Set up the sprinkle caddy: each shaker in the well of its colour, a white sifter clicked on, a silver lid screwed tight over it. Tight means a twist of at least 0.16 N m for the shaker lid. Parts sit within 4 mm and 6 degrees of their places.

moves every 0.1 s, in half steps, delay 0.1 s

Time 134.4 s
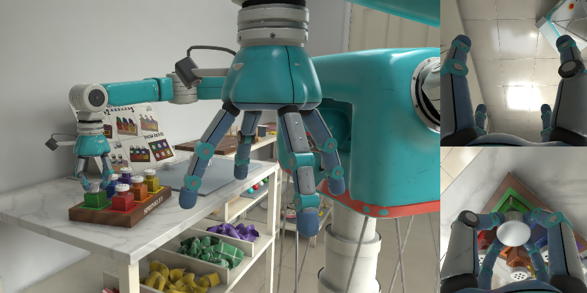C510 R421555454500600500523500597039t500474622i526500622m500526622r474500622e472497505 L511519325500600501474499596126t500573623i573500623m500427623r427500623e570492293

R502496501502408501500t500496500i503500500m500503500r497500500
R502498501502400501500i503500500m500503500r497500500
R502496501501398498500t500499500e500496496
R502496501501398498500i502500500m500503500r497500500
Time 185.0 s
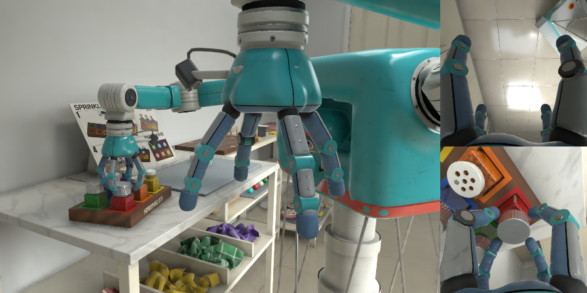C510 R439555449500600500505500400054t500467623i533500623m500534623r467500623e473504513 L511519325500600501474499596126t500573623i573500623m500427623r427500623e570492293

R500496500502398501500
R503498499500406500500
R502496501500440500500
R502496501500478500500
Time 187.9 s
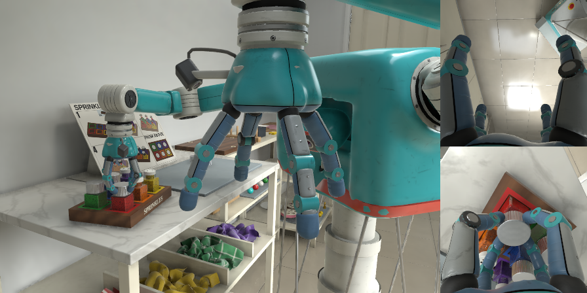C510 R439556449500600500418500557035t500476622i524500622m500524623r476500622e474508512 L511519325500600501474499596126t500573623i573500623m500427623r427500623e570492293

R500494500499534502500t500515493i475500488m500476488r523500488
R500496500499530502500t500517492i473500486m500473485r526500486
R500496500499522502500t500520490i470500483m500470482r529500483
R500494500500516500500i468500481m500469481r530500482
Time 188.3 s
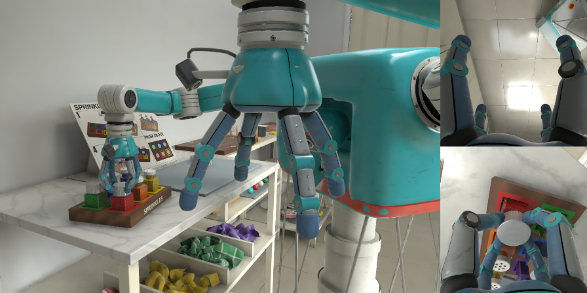C510 R439556449500600500432500573035t500476622i524500622m500524622r476500622e474509512 L511519325500600501474499596126t500573623i573500623m500427623r427500623e570492293

R500494500500512500500
R502498501499496502500
hold
R500496500500496500500
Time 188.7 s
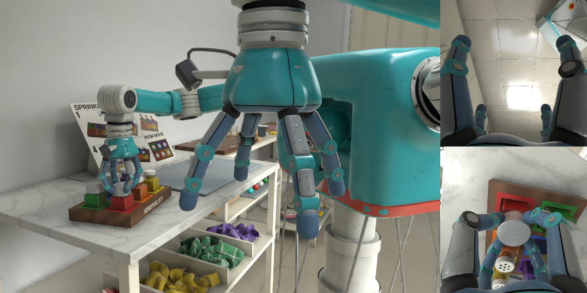C510 R439556449500600500432500574034t500476622i524500622m500524622r477500622e474509512 L511519325500600501474499596126t500573623i573500623m500427623r427500623e570492293

R500496500
hold
Rt500515493i476499488m500476488r523499488
Rt500508497i486500495m500487495r513500495
Rt500501500i498500500m500498500r502500500
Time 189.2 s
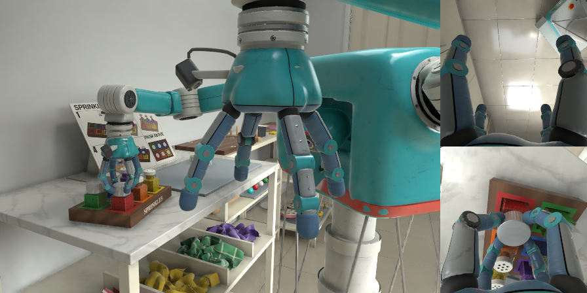C510 R439556449500600500432500573036t500475622i525500623m500525623r476500622e474509512 L511519325500600501474499596126t500573623i573500623m500427623r427500623e570492293

R502494501t500499500i501500500m500501500r499500500
R502492501t500498500i502500500m500502500r498500500
R502480501500494500500t500497499i503500499m500503499r497500499
R504458504500484500500t500494500i506500500m500507500r494500500
R518450522500470500500t500493500i506500500r493500500
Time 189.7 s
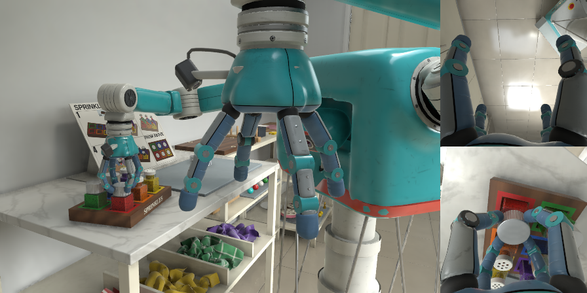C510 R439554449500600500429500571041t500472622i527500623m500527623r473500622e474507512 L511519325500600501474499596126t500573623i573500623m500427623r427500623e570492293

R542462554500458500500t500495501
R558478585500452500500i503500500r497500501
R566488600500452500500
R569494608501452498500m500501500
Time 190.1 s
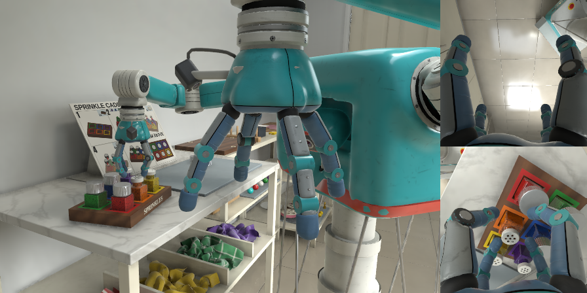C510 R451547465499600500409499542053t500466623i533500623m500533623r467500623e478505531 L511519325500600501474499596126t500573623i573500623m500427623r427500623e570492293

R566496609501450498500
R563498612501450498500
R559498614501452498500e572462607
R555498614501452498500
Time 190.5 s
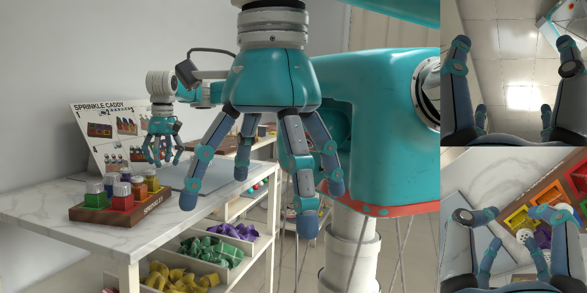C510 R463547486500600500401500510054t500466623i533500623m500533623r467500623e492500555 L511519325500600501474499596126t500573623i573500623m500427623r427500623e570492293

R551498617501450498500r499500500
R547498617501450498500 L502496501
R544496618498452499500
R540496618498452499500
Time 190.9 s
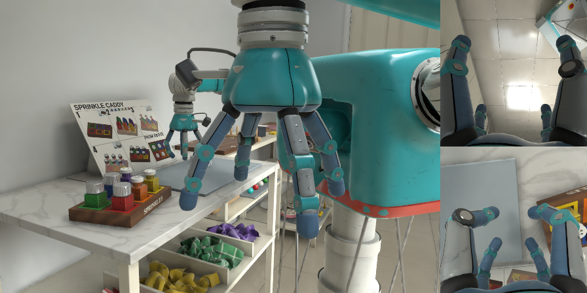C510 R474547511500600500404500473054t500466623i533500623m500533623r466500623e516484573 L511519325500600501474499596126t500573623i573500623m500427623r427500623e570492293

R536498621501450498500
R530498620501450498500
R524496622500450500500e581406480
R520496626500450500500
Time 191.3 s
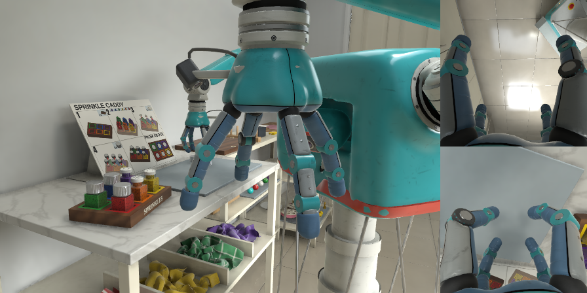C510 R483547540500600500423500437054t500466623i533500623m500533623r466500623e538459572 L511519325500600501474499596126t500573623i573500623m500427623r427500623e570492293

R516496624500450500500
R514498625500450500500
R507500624500450500500
R506508619500448500500
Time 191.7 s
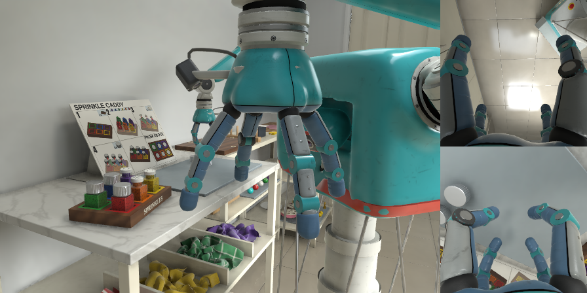C510 R486547564500600500446500416054t500466623i533500623m500533623r466500623e546453570 L511519325500600501474499596126t500573623i573500623m500427623r427500623e570492293

R502516604500448500500
R500524580500452500500
R499530551502462501500
R500526527502474501500
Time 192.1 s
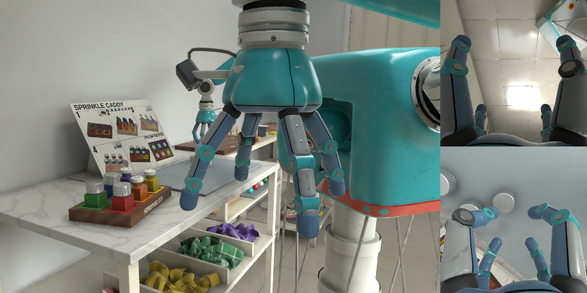C510 R487551585500600499479499402054t500466623i533500623m500533623r466500623e544457573 L511519325500600501474499596126t500573623i573500623m500427623r427500623e570492293

R502512510500486500500
hold
hold
R500526500
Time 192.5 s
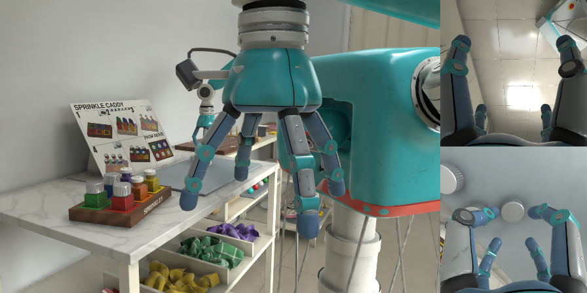C510 R487554587500600500488500401054t500466623i533500623m500533623r466500623e543459573 L511519325500600501474499596126t500573623i573500623m500427623r427500623e570492293

R500554500
R500560500
R500550500
R503534499
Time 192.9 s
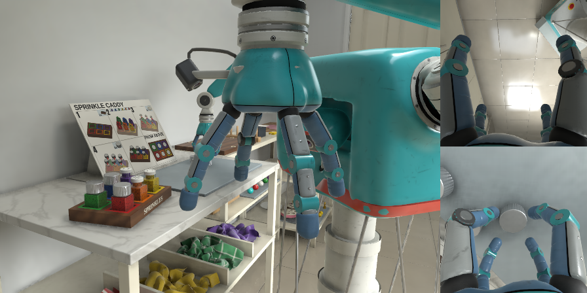C510 R486566587500600500488500401054t500466623i533500623m500533623r466500623e538464575 L511519325500600501474499596126t500573623i573500623m500427623r427500623e570492293

R502520501
hold
hold
hold
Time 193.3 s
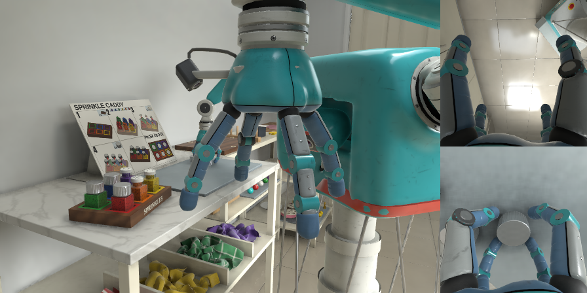C510 R486570587500600500488500401054t500466623i533500623m500533623r466500623e537466575 L511519325500600501474499596126t500573623i573500623m500427623r427500623e570492293

Rt500508500i492500500m500492500r509500500
Rt500503499i496500499m500495499r505500499
Rt500512496i483500494m500483494r518500494
Rt500505500i496500500m500495500r505500500
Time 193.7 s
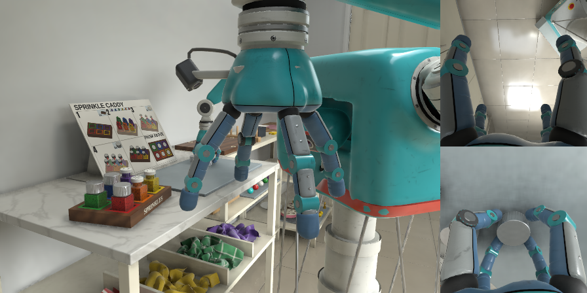C510 R487569587500600500488500401038t500474621i525500621m500525621r475500621e537466575 L511519325500600501474499596126t500573623i573500623m500427623r427500623e570492293

Rt500502501r503500501
R500490500502498501500t500504499i492500498m500493498r509500497
R499468497500486500500t500514493i477500489m500477488r524500488
R494444495500472500500t500523487i466500479m500466478r534500478
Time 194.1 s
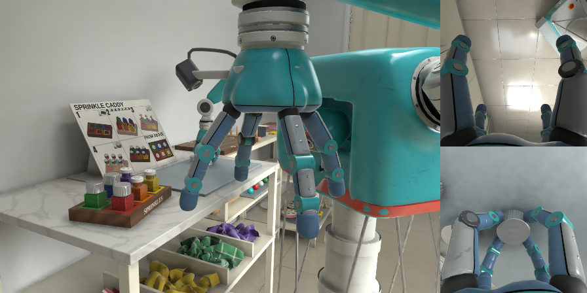C510 R486567587500600500492500400036t500474622i525500622m500524622r476500622e538464575 L511519325500600501474499596126t500573623i573500623m500427623r427500623e570492293

R480422481499458502500m500468480
R466414465499450502500m500469481r532500480
R445424444500446500500
R430446425501444498500
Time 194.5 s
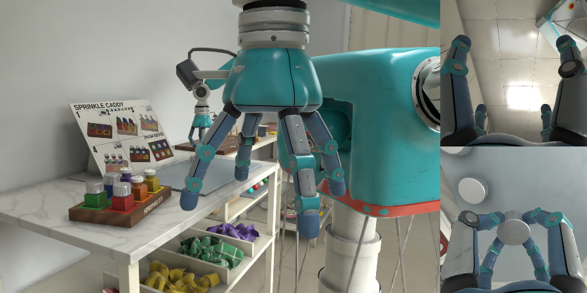C510 R477549577500600500533501405034t500475621i524500621m500523621r476500621e541461574 L511519325500600501474499596126t500573623i573500623m500427623r427500623e570492293

R424470411500444500500
R424486402499446502500
R431494396500446500500
R435494392500446500500
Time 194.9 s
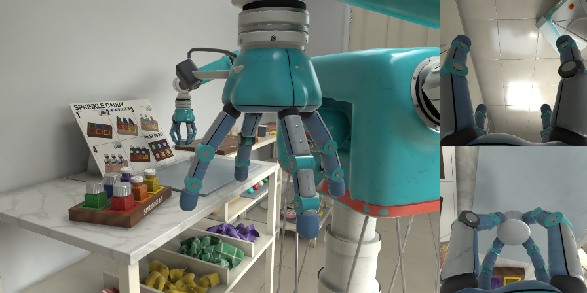C510 R460547556500600501568500427034t500476621i524500621m500523621r476500621e528471575 L511519325500600501474499596126t500573623i573500623m500427623r427500623e570492293

R442496388499446502500
R448496385499446502500
R454496381499446502500e416550463
R460496379500444500500e419544455
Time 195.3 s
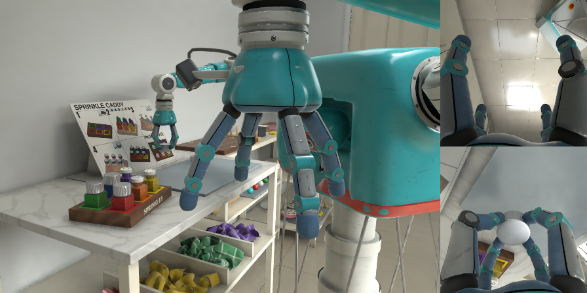C510 R449547534500600500590500456034t500476621i524500621m500523621r476500621e511484570 L511519325500600501474499596126t500573623i573500623m500427623r427500623e570492293

R470496380500446500500e423542448
R478496377499446502500e424536438
R485496374499444502500e430528434
R491496375499446502500
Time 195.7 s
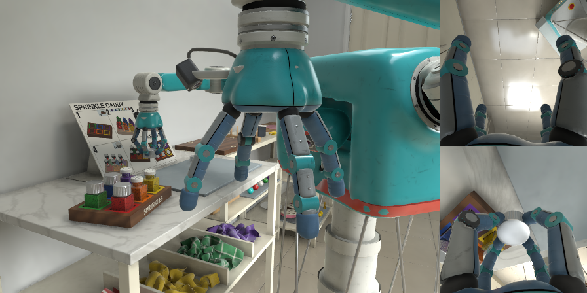C510 R443547507500600500600500496034t500476621i524500621m500523621r476500621e494491558 L511519325500600501474500596126t500573623i573500623m500427623r427500623e570492293

R498496374500446500500
R504496375500446500500
R509496388499446502500
R512496403499446502500
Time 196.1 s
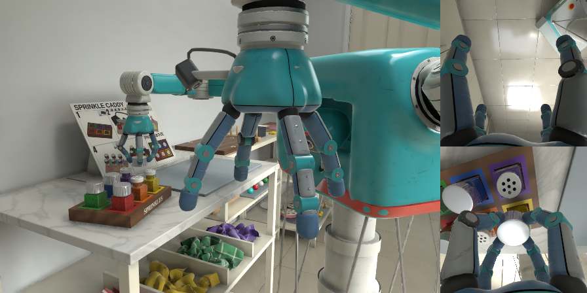C510 R442547480500600500593500537034t500476621i524500621m500523621r476500621e481496541 L511519325500600501474499596126t500573623i573500623m500427623r427500623e570492293

R512496426500454500500
R511496447500466500500
R507496472500480500500
hold
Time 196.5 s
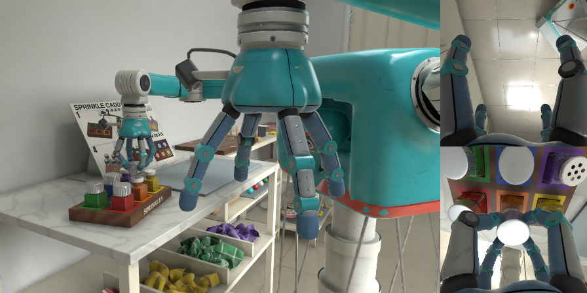C510 R444547468500600501580500560034t500476621i524500621m500523621r476500621e477497531 L511519325500600501474499596126t500573623i573500623m500427623r427500623e570492293

hold
hold
R502504501
R502512501
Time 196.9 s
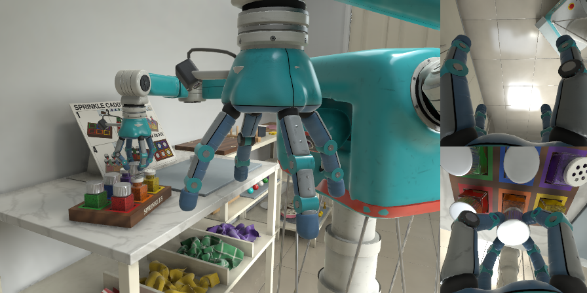C510 R444548468500600500580500560034t500476621i524500621m500523621r476500621e477498531 L511519325500600501474499596126t500573623i573500623m500427623r427500623e570492293

R502516501
R500516500
R500516500
R502516501
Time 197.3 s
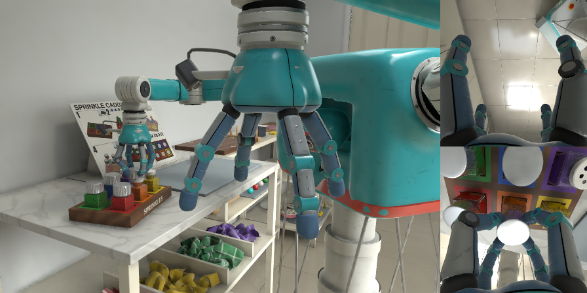C510 R444552468500600500580500560034t500476621i524500621m500523621r476500621e477500531 L511519325500600501474499596126t500573623i573500623m500427623r427500623e570492293

R502512501
R502508501500504500500
R502502501500516500500
R502498501499534502500
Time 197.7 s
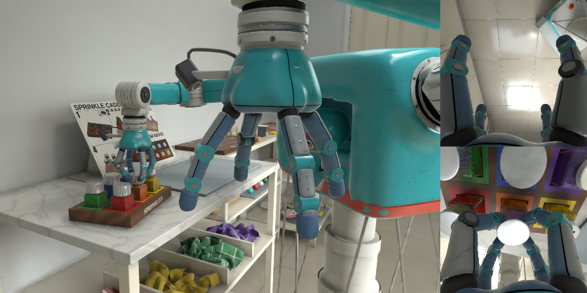C510 R444554468500600500583500556034t500476621i524500621m500523621r476500621e478501531 L511519325500600501474499596126t500573623i573500623m500427623r427500623e570492293

R499496502499566502500e500496500
R499496502500596500500
R500498500500608500500
R500498500499610502500
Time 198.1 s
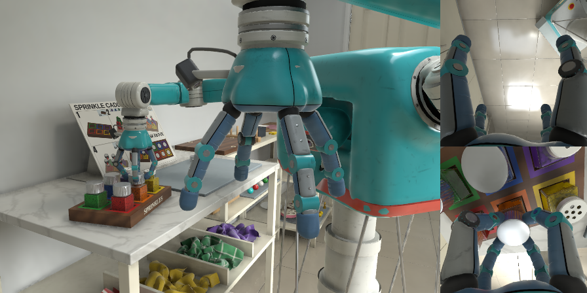C510 R444555468500600500599500486034t500476621i524500621m500523621r476500621e478502531 L511519325500600501474499596126t500573623i573500623m500427623r427500623e570492293

R500496500499612502500
R501496503500612500500
R499498502500612500500e500500500
R500498500499606502500
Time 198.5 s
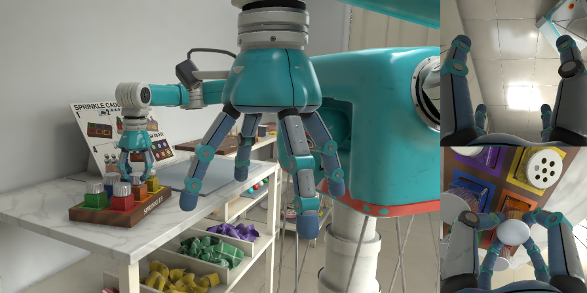C510 R444555468500600500564500423034t500476621i524500621m500523621r476500621e478503531 L511519325500600501474499596126t500573623i573500623m500427623r427500623e570492293

R502496501500456500500
hold
hold
L502498501
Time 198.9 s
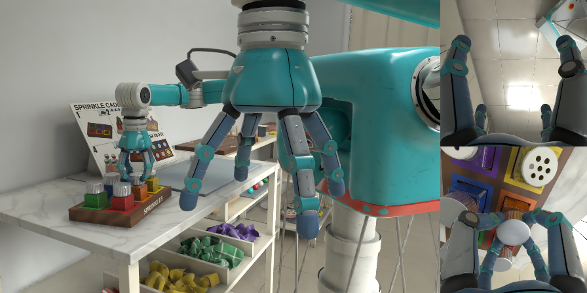C510 R444555468501600500578500437034t500476621i524500621m500523621r476500621e478502531 L511519325500600501474499596126t500573623i573500623m500427623r427500623e570492293

hold
R500496500499510502500
R500496500499524502500
R502496501499534502500
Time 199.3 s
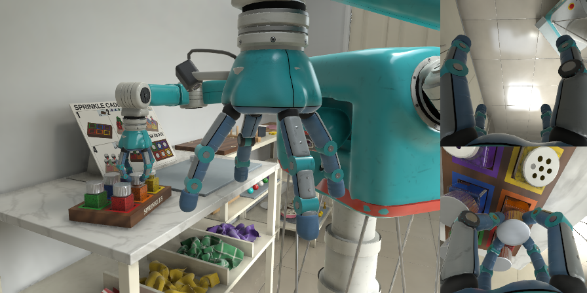C510 R444555468500600500572500431034t500476621i524500621m500523621r476500621e478503531 L511519325500600501474499596126t500573623i573500623m500427623r427500623e570492293

R502496501499538502500
R500496500500540500500
R500496500500540500500
R500496500500554500500
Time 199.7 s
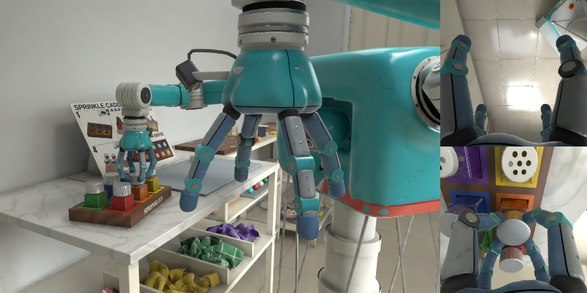C510 R444555468500600500545500411034t500476621i524500621m500523621r476500621e478503531 L511519325500600501474499596126t500573623i573500623m500427623r427500623e570492293

R500496500499582502500
R500496500499602502500
R502496501500610500500
R501496503500612500500
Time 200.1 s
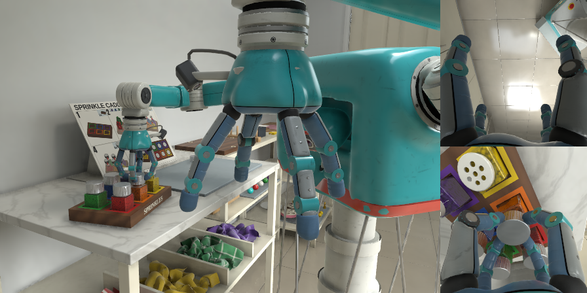C510 R444555468500600500471500404034t500476621i524500621m500523621r476500621e478505531 L511519325500600501474499596126t500573623i573500623m500427623r427500623e570492293

R499496502500610500500
R500496500499612502500
R500496500499612502500t500521489i468501480m501469482r532501481
R502496501500612500500
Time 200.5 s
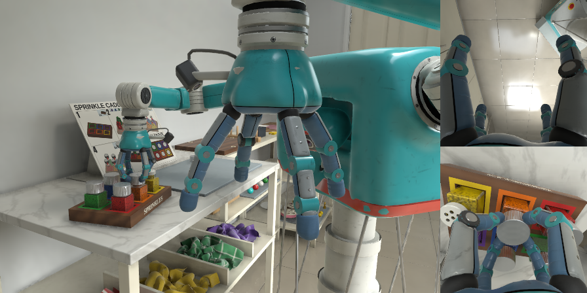C510 R444555468500600500415500448034t500476621i524500621m500523621r476500621e478508531 L511519325500600501474499596126t500573623i573500623m500427623r427500623e570492293

R500496500500610500500e500500500
R500496500499610502500
R502496501499610502500
R502496501500610500500i468501479m501469481r532501480
